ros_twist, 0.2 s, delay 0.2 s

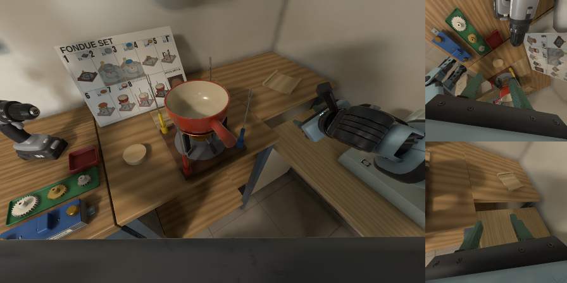R 539 -297 147, 81 -7 -58, 32 -77 54, 60. L 410 504 333, 20 -42 -88, 92 -23 32, 58. Base. Camera 154 -1 495, 63 0 -77, -1 -100 0

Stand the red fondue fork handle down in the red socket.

right_twist: {linear: {x: -0.056, y: -0.114, z: 0.166}, angular: {x: -0.13, y: 0.31, z: 0.14}}
right_gripper: {position: 0.060}
left_twist: {linear: {x: 0.000, y: 0.000, z: 0.000}, angular: {x: 0.00, y: 0.00, z: 0.00}}
left_gripper: {position: 0.058}
cmd_vel: {linear: {x: 0.000, y: 0.000}, angular: {z: 0.00}}
